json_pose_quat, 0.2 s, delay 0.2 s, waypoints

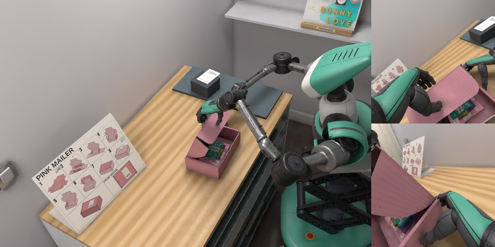R 596 11 907, -3 76 -64, 100 4 0, 93, tips 14 -7 124, 21 101 125, 4 100 125, -12 101 122, -27 98 105. L 593 129 1079, 8 -3 -100, -92 37 -8, 45, tips 15 -17 124, 21 -77 126, 4 -77 126, -13 -78 122, -27 -79 109. Base. Camera 391 1278 2173, 19 -70 -69, -98 -19 -8
{"right": {"position": [0.596, 0.011, 0.907], "rotation": [0.303, -0.628, -0.654, -0.293], "gripper": 0.093, "thumb": [0.014, -0.007, 0.124], "index": [0.021, 0.101, 0.125], "middle": [0.004, 0.100, 0.125], "ring": [-0.012, 0.101, 0.122], "little": [-0.027, 0.098, 0.105]}, "left": {"position": [0.593, 0.129, 1.079], "rotation": [0.025, -0.558, 0.829, -0.033], "gripper": 0.045, "thumb": [0.015, -0.017, 0.124], "index": [0.021, -0.077, 0.126], "middle": [0.004, -0.077, 0.126], "ring": [-0.013, -0.078, 0.122], "little": [-0.027, -0.079, 0.109]}, "base": [0.000, 0.000, 0.000]}

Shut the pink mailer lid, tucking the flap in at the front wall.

{"right": {"rotation": [0.300, -0.632, -0.651, -0.295], "gripper": 0.094, "thumb": [0.016, -0.008, 0.124], "middle": [0.004, 0.101, 0.125], "ring": [-0.012, 0.102, 0.122], "little": [-0.028, 0.100, 0.104]}, "left": {"position": [0.585, 0.132, 1.059], "rotation": [0.056, -0.556, 0.826, -0.071], "gripper": 0.046, "thumb": [0.015, -0.016, 0.125]}}
